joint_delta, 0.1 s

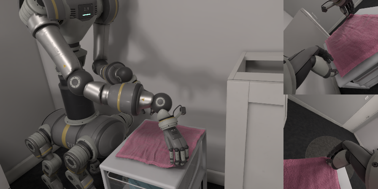R joints 54 9 -30 53 -10 -62 66, 733 -208 646, 0 0 -100, 79 -61 0, 1, tips 13 34 103, 17 47 104, 3 49 104, -10 44 102, -23 45 92. L joints 6 -5 -29 110 -31 -64 31, 478 7 680, 5 0 -100, -100 -4 -5, 28, tips 12 -19 105, 18 -60 105, 3 -60 105, -10 -60 102, -23 -62 92. Torso joints 186. Camera 1005 -783 1152, -53 76 -37, 84 53 -12

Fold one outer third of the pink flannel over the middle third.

R500499500497499502501499t500501500i501500500m500501500r500504500l499504500 L500500500500500500500501t500500500i500500500m500500500r500500500l500500500
